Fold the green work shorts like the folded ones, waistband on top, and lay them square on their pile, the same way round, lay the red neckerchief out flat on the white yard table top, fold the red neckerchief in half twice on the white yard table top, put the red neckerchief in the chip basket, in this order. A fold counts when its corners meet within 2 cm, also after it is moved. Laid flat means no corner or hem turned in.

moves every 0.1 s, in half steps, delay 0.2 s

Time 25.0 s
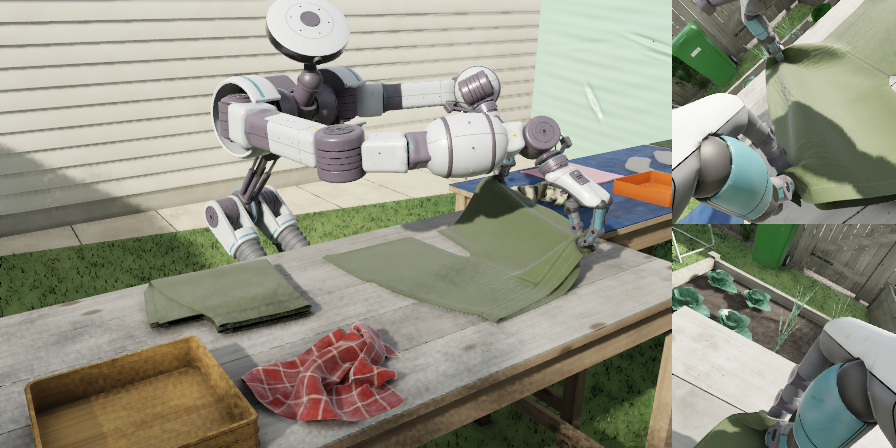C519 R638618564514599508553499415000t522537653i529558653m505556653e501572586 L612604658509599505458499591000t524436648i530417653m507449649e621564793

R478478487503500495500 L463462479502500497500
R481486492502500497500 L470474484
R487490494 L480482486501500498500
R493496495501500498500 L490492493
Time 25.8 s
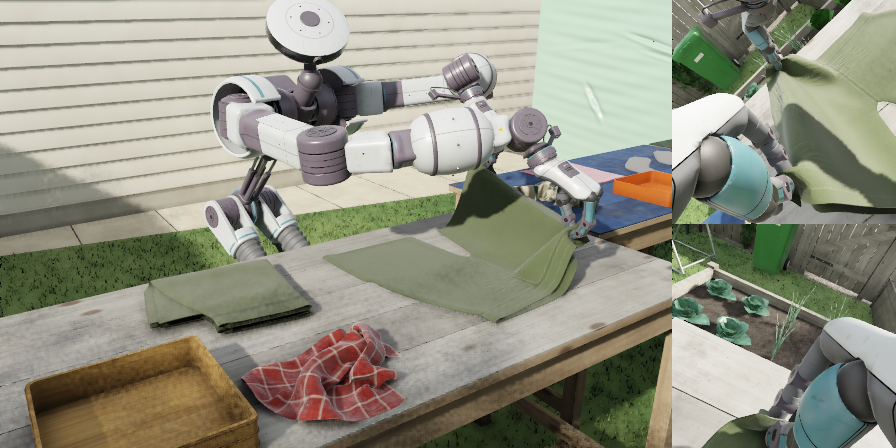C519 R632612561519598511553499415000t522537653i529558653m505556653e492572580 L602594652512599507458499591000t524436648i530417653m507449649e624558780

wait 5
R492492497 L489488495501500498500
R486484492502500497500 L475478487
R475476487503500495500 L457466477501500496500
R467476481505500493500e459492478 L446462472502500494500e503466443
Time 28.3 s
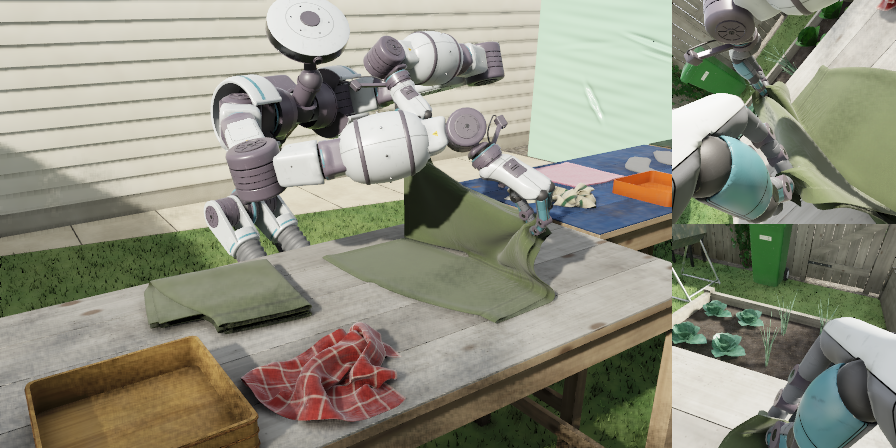C519 R602602544537591521552498415000t522538653i529558653m505556653e456576567 L550579622526596513457499590000t524436648i530417653m507449649e614536718

R459512478505500493500 L433520463501500496500e446446437
R461514479504500491500 L435522464502500494500e447460436
R462518478505500493500 L437526465e450486433
R463520476505500493500 L438532463502502497500
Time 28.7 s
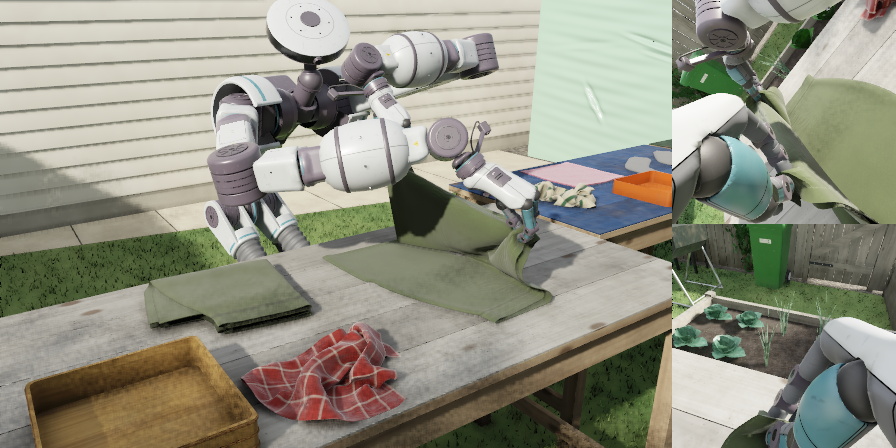C519 R594604539541588524552499415000t522538653i529558653m505556653e446577566 L537583615529595515457498590000t524436648i530417653m507449649e604529703

R466522478505500493500 L441536463502502497500
R463526479506500492500 L441540466503500495500
R465522480504500491500 L443542467503500495500
R465526480503500492500 L444546468502500494500e446514437
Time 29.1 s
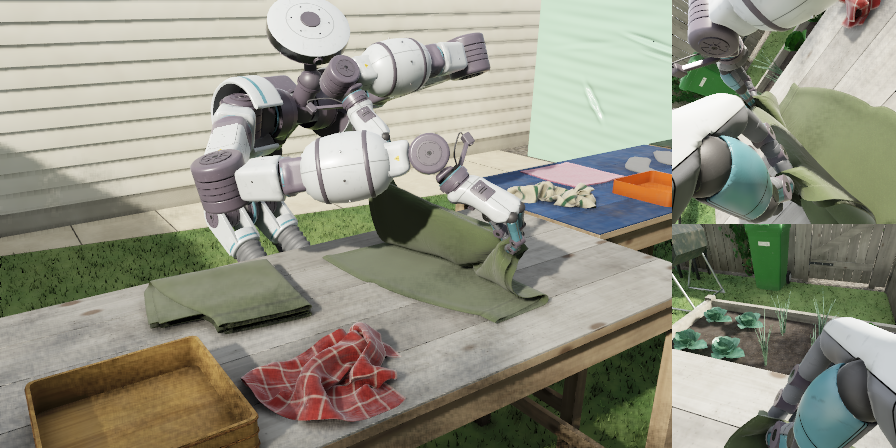C519 R587608535545585526552498415000t521538653i529558653m505556653e437581565 L525590607532593517458498591000t524436648i530417653m507449649e594528689

R468530482505500493500 L448550470501500496500e449514444
R470534484506500492500 L449554471501500496500e448516446
R472536485506500492500 L455558473503502495500e458538448
R473536486506500492500 L457560474503502495500e460550449
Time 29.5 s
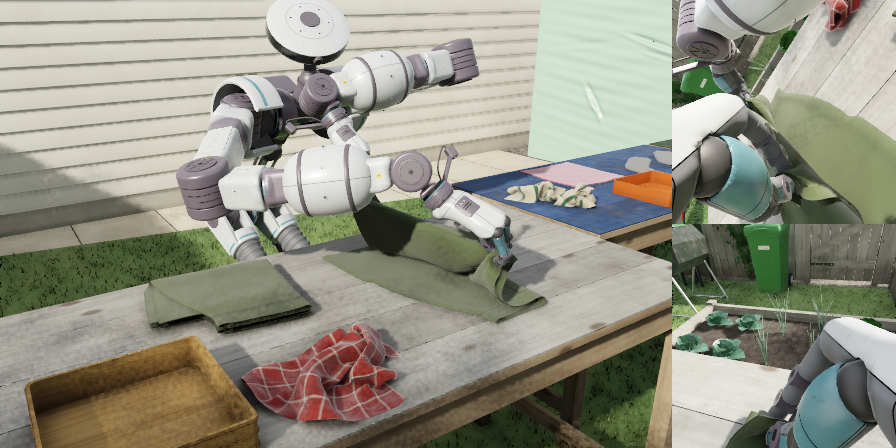C519 R580614531550582529552498415000t521538653i529558653m505556653e429585566 L514599601535592519457498590000t524436648i530417653m507449649e583531676

R479534488503500492500 L463558479502500497500
R483534490503500495500 L470554484502500497500
R489520492503500495500 L479538488
R492516497502500497500 L486528495500500497500
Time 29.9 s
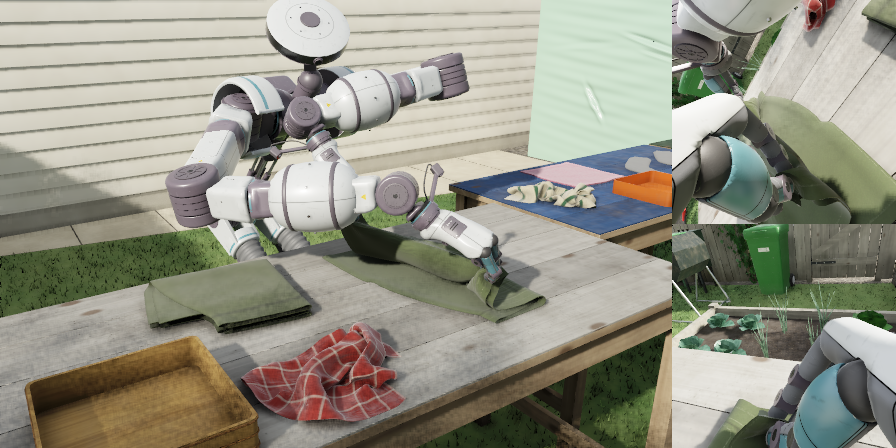C519 R576621528554578531552498415000t521538653i529558653m505556653e422589567 L506611596538590521457497590000t524436648i530417653m507449649e575539666

R497508498 L494514498
hold
L500500500
R500502500
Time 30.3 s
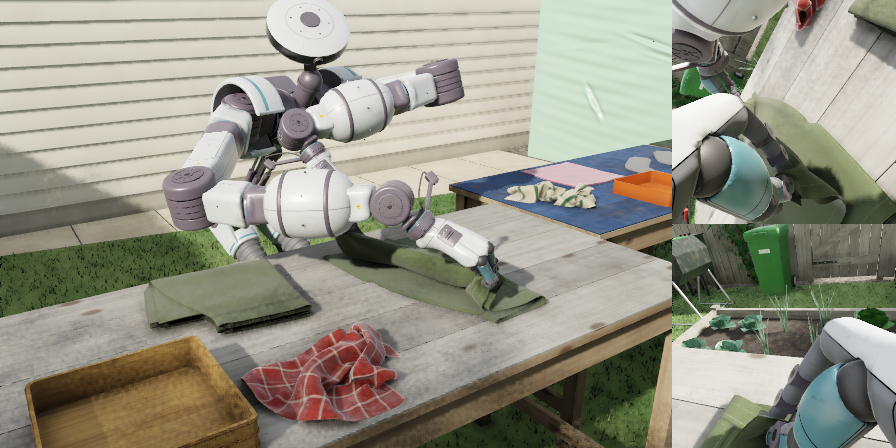C519 R574623528556577532552498415000t521538653i529558653m505556653e420591567 L504616595540589521457497590000t524436648i530417653m507449649e571542663

hold
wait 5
R507492505501500498500e503492500 L510488507503502500500
R514482508 L522474513504504498500
R522470513501500496500 L537456521504506498500
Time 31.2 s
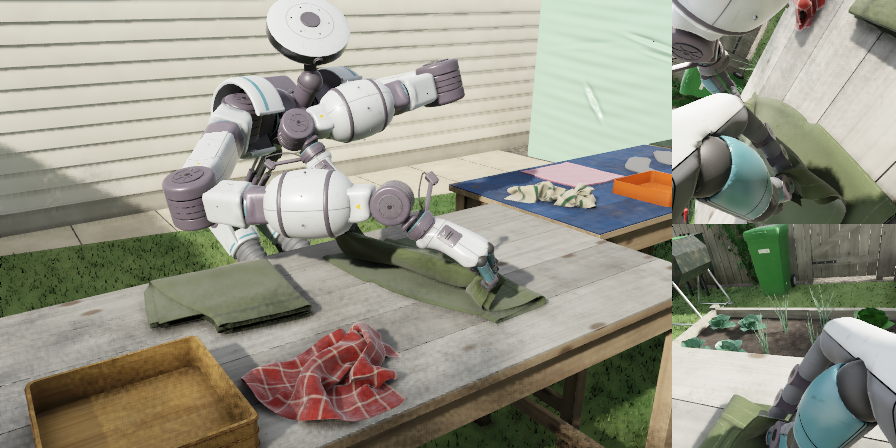C519 R574624528556577532552498415000t521538653i529558653m505556653e420591567 L504616595539589521457498590000t524436648i530417653m507449649e571542663

R527466517502500494500 L543450526507506497500
R530464516502500494500 L549444528507506497500e536448545
R530464516503500495500 L549444528508506496500e521418549
R528464515503500495500 L548442529508506496500e523420553
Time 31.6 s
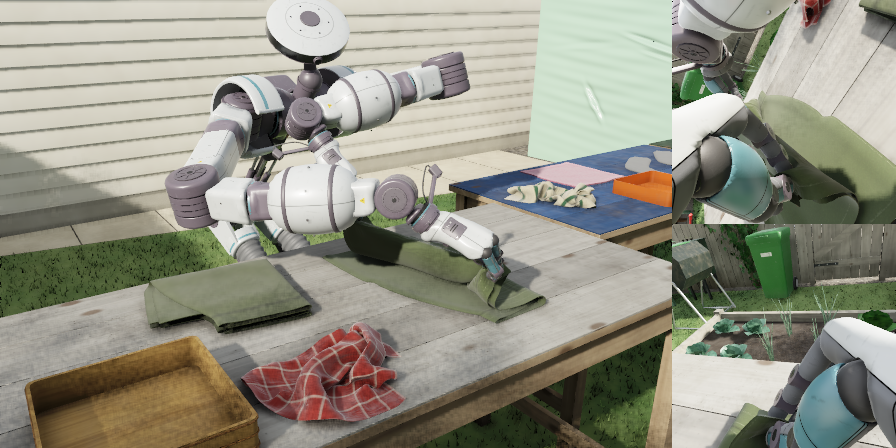C519 R578619530558575533552498415000t521538653i529558653m505556653e422590567 L510608599542588522460495592000t524436648i530417653m507449649e576538668

R527464517503502495500 L547442531508506496500e529448550
R528464515502502494500 L548444529507506497500e536468550
R530468516502500494500 L551446529507506497500e533470550
R528466515502500494500 L549444528510506497500e530468551
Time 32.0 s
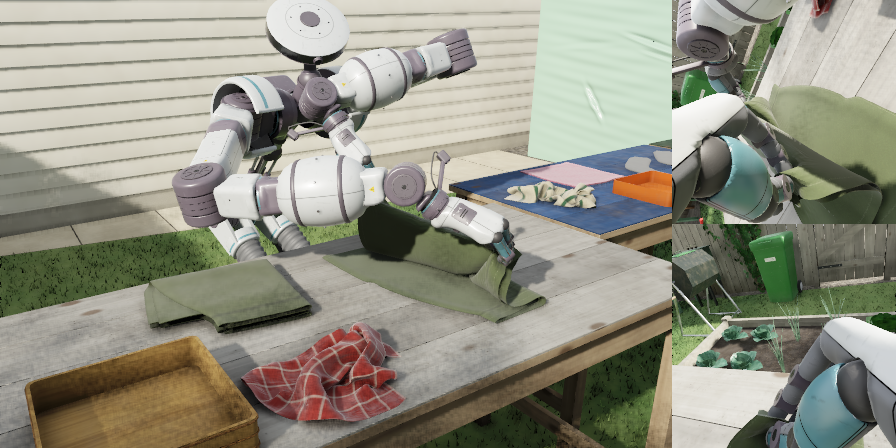C519 R584611533560572535552498414000t521538653i529558653m505556653e426589566 L520597605545586525464492593000t524436648i530417653m507449649e582524678

R526464516503500495500 L548440526508506496500e526466550
R524464515503500495500 L545440527508506496500
R522466513 L543440526507504497500
R522468513502500497500 L543442526507504497500
